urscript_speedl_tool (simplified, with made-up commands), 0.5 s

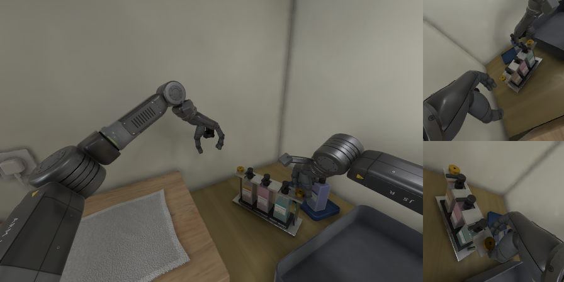R 265 383 419, 0 100 0, 14 0 99, 36, tips 6 18 124, 24 69 125, 6 69 125, -10 40 66, -21 39 59. L -25 250 517, -1 100 0, -91 -1 -42, 54, tips 15 -12 124, 24 -81 125, 6 -81 125, -10 -41 66, -22 -39 60. Base. Head 25 14. Camera 1292, -3 40 92, 100 8 0

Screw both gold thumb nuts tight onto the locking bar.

right: speedl(in_tool([0.045, -0.012, -0.001, -0.01, 0.00, 0.16]), a=5)
right: rq_move(248)
right: set_thumb([0.000, 0.045, -0.015])
right: set_index([-0.003, -0.026, -0.007])
right: set_middle([-0.001, -0.024, -0.008])
right: set_ring([0.000, 0.000, -0.005])
right: set_little([0.001, 0.001, -0.005])
left: speedl(in_tool([0.002, -0.001, -0.001, 0.00, 0.00, 0.00]), a=5)
left: rq_move(109)
left: set_thumb([0.000, 0.000, 0.000])
left: set_index([0.000, 0.000, 0.000])
left: set_middle([0.000, 0.000, 0.000])
left: set_ring([0.000, 0.000, 0.000])
left: set_little([0.000, 0.000, 0.000])
set_base([0.000, 0.000, -0.002])
set_head([0.00, 0.00])
